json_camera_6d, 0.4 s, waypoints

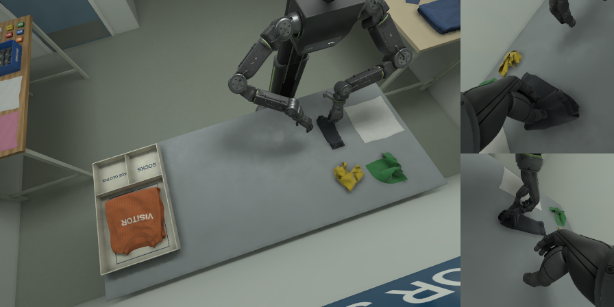R 416 -158 1191, 7 35 93, 95 25 -17, 46, tips 13 11 104, 18 69 106, 3 68 105, -10 69 102, -23 71 92. L 595 -206 1243, 6 24 97, -1 -97 24, 8, tips 13 -28 105, 18 -49 106, 3 -49 106, -10 -42 102, -24 -44 92. Base. Camera 1187, -7 -35 -93
{"right": {"position": [0.416, -0.158, 1.191], "rotation": [0.296, -0.901, 0.317, 0.953, 0.254, -0.167], "gripper": 0.046, "thumb": [0.013, 0.011, 0.104], "index": [0.018, 0.069, 0.106], "middle": [0.003, 0.068, 0.105], "ring": [-0.010, 0.069, 0.102], "little": [-0.023, 0.071, 0.092]}, "left": {"position": [0.595, -0.206, 1.243], "rotation": [-0.998, 0.028, 0.059, -0.013, -0.971, 0.239], "gripper": 0.008, "thumb": [0.013, -0.028, 0.105], "index": [0.018, -0.049, 0.106], "middle": [0.003, -0.049, 0.106], "ring": [-0.010, -0.042, 0.102], "little": [-0.024, -0.044, 0.092]}, "base": [0.000, 0.000, 0.000]}

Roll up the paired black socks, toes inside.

{"right": {"position": [0.417, -0.158, 1.191], "rotation": [0.295, -0.901, 0.317, 0.953, 0.254, -0.167], "gripper": 0.046, "thumb": [0.013, 0.010, 0.104], "index": [0.018, 0.069, 0.106], "middle": [0.003, 0.069, 0.105], "ring": [-0.010, 0.069, 0.102], "little": [-0.023, 0.071, 0.092]}, "left": {"position": [0.596, -0.193, 1.235], "rotation": [-0.996, 0.081, 0.043, -0.080, -0.996, 0.033], "gripper": 0.000, "thumb": [0.013, -0.033, 0.104], "index": [0.018, -0.046, 0.105], "middle": [0.004, -0.047, 0.104], "ring": [-0.010, -0.042, 0.102], "little": [-0.023, -0.044, 0.092]}, "base": [0.000, 0.000, 0.000]}
